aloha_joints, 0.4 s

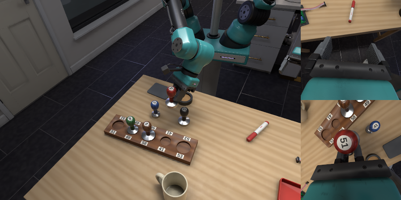R joints -20 55 69 122 -57 85, 754 -23 161, 43 -33 -84, -60 -80 0, 17. L joints 33 15 123 89 28 32, 480 403 157, 74 -30 -60, -43 -90 -8, 94. Camera 1308 152 716, -64 -33 -70, -38 92 -9
[0.583, 0.267, 2.151, 1.548, 0.490, 0.555, 1.00, -0.340, 0.954, 1.196, 2.136, -0.994, 1.488, 0.19]

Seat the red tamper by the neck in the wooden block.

[0.582, 0.267, 2.151, 1.548, 0.489, 0.554, 1.00, -0.182, 0.868, 1.300, 2.113, -0.793, 1.281, 0.12]
